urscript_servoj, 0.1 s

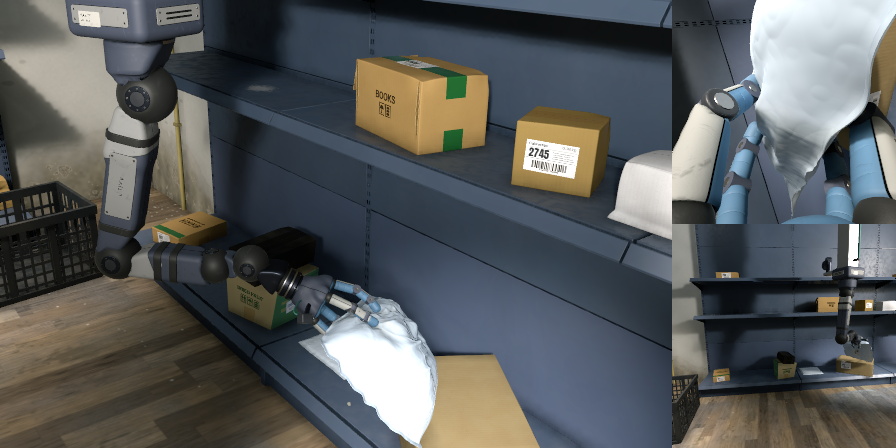R joints 65 -21 119 0 -35 -135, 167 -363 493, 37 -80 -47, 50 59 -63, 72, tips 0 -34 155, 37 25 151, 10 54 154, -37 -3 154. Torso joints 12. Base. Camera -937 -960 1217, 79 48 -38, 52 -86 1
servoj([1.1392, -0.3700, 2.0709, 0.0022, -0.6152, -2.3583])
rq_move(133)
set_thumb([0.000, -0.034, 0.155])
set_index([0.037, 0.025, 0.151])
set_middle([0.010, 0.054, 0.154])
set_ring([-0.037, -0.003, 0.154])
set_torso([0.012])
set_base([0.000, 0.000, 0.0000])

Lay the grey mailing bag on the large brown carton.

servoj([1.1385, -0.3722, 2.0698, 0.0027, -0.6043, -2.3584])
rq_move(158)
set_thumb([0.000, -0.008, 0.146])
set_index([0.017, 0.010, 0.149])
set_middle([0.000, 0.033, 0.154])
set_ring([-0.019, 0.000, 0.150])
set_base([0.001, -0.005, 0.0082])
